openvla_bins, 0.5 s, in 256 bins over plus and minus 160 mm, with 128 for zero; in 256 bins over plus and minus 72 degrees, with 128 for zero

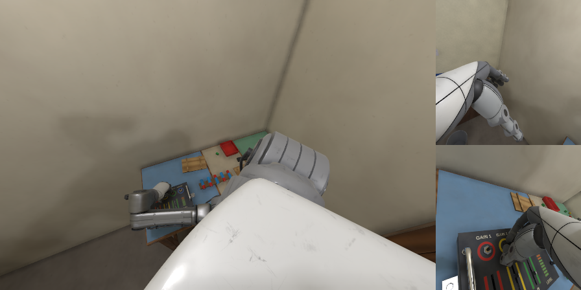R -290 279 795, -2 68 73, 33 -69 65, 0, tips 18 39 122, 19 63 124, 7 47 81, -11 43 72. L -417 270 -159, -13 -8 99, 99 2 13, 104, tips 9 10 133, 25 -112 135, 7 -113 135, -11 -113 131. Base. Head -58 47. Camera 823, 0 -68 -74

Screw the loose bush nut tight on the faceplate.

128 124 126 128 81 76 2 128 128 127 128 128 128 128 128 128 128 128 128 129 127 128 128 128 128 255 128 128 128 128 128 128 128 128 128 128 128 128 128 128 128 128 128
